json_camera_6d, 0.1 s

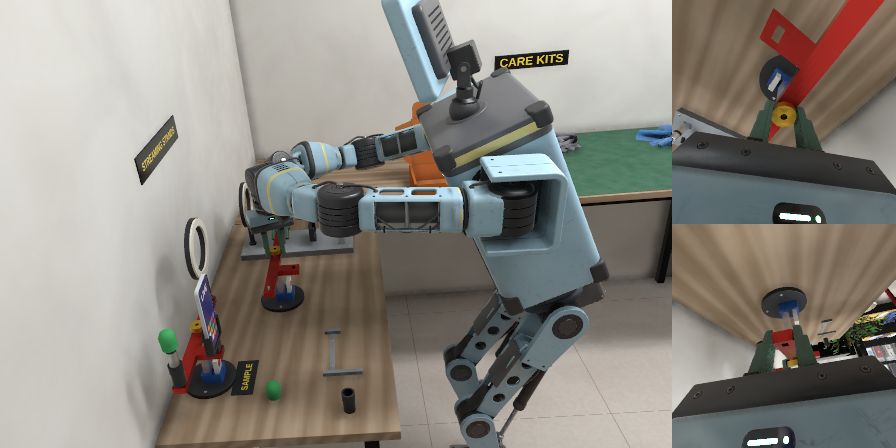R -157 32 1606, 6 98 -21, 100 -8 -5, 26. L -160 70 1493, 9 88 47, -93 24 -26, 29. Base. Camera 1703, -9 -88 -47
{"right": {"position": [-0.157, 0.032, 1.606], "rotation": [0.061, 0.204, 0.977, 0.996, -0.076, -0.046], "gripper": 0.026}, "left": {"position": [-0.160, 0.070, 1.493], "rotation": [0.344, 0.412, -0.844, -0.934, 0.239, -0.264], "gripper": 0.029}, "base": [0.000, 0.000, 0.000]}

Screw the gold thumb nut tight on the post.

{"right": {"position": [-0.157, 0.032, 1.607], "rotation": [0.058, 0.204, 0.977, 0.996, -0.078, -0.043], "gripper": 0.000}, "left": {"position": [-0.160, 0.069, 1.493], "rotation": [-0.110, 0.474, -0.874, -0.990, 0.029, 0.140], "gripper": 0.001}, "base": [0.000, 0.000, 0.000]}
